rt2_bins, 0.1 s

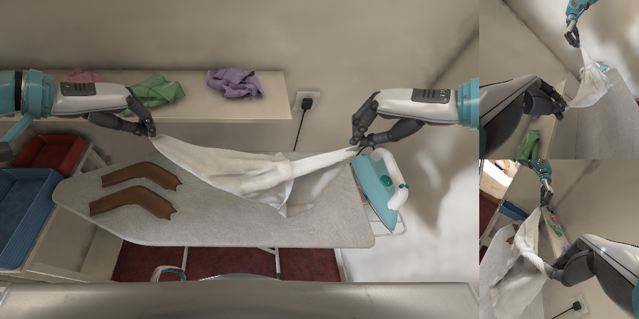R 352 -218 1279, 16 25 -96, 51 81 30, 0, tips 15 38 123, 21 48 125, 5 40 121. L 365 182 1279, 14 -26 -95, -44 84 -30, 0, tips 15 -54 122, 21 -60 125, 5 -39 120. Base. Head 0 54. Camera 90 0 1578, 58 0 -81, 0 -100 0

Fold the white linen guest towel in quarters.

0 128 128 128 128 128 128 255 128 128 128 128 128 128 128 128 128 128 128 128 128 128 128 255 128 128 128 128 128 128 128 128 128 128 128 128 128 128
